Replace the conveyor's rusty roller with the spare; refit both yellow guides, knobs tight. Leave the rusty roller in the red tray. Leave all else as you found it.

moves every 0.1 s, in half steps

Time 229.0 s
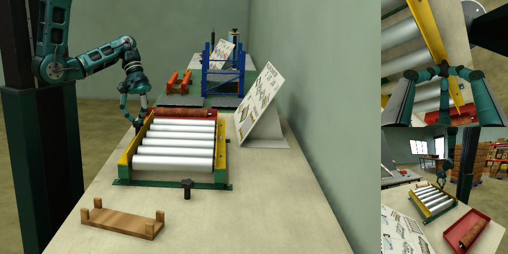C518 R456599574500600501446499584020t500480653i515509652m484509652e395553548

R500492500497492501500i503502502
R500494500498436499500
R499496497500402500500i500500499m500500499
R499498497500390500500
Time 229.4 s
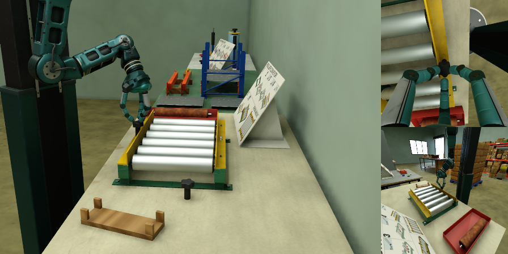C518 R456599574499600500420499560023t500481653i518510653m483510653e391552545

R499498497501394498500
R500500500503402499500
R501502503503416499500
R504510501501448496500
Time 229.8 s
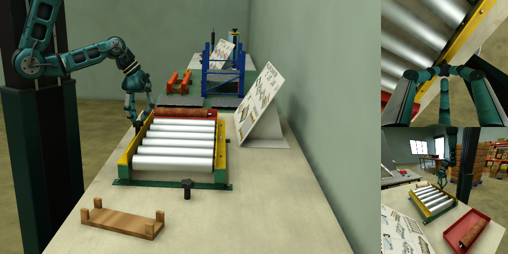C518 R455599574499600499400499493023t500481653i517510652m483510652e379548545

R503518499501486498500
R499514497502532501500
R498512499502568501500
R500512500500588500500i501500502
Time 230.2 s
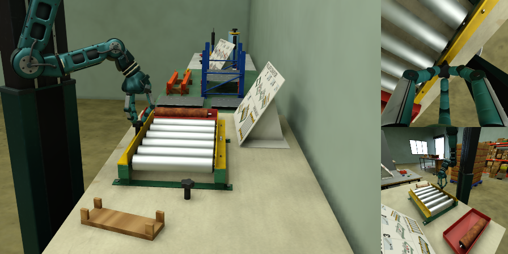C518 R456600573500600500400500508022t500481653i516509651m483510652e381549543

R499512502499602502500
R499512502499612502500
R499512502500614500500i501501503
R501506503500594500500i502501503
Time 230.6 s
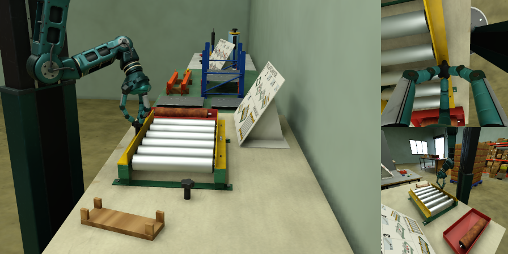C518 R455600573500600500433500575022t500480653i515509651m483510652e393553546

R501496503500550500500
R502492501500496500500i503502503m501499500
R500494500500442500500i503502502
R498496499500406500500i500500499
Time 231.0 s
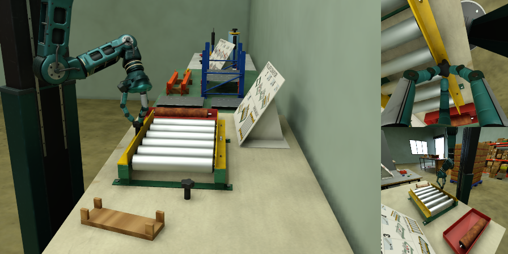C518 R456599574499600500435499576023t500481653i518510654m483510652e393553546

R498498499500392500500
R499498497501392498500
R501498498503402499500
R502500501503412499500
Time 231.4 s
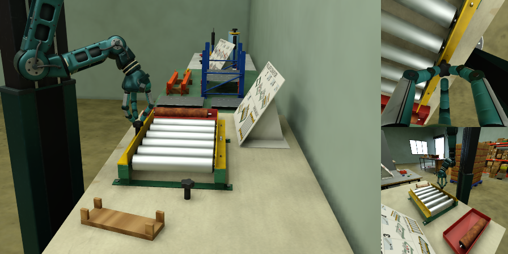C518 R455598573499600499400499509022t500481653i517510653m483510652e381549543

R504510501501444498500
R502518501501484498500
R498516499500528500500
R498514499502564501500
